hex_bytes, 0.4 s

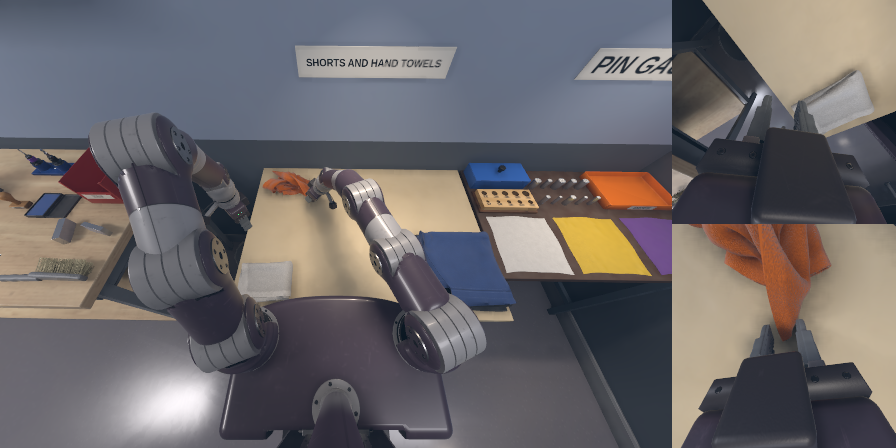R -108 782 631, -39 87 32, 64 0 77, 34. L -314 645 408, 0 100 2, 71 1 -70, 34. Base. Head 0 58. Camera 1606, 0 85 53, 100 0 0

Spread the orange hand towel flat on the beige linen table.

821804815800800800AD7800800800800800800A2F800800800800800
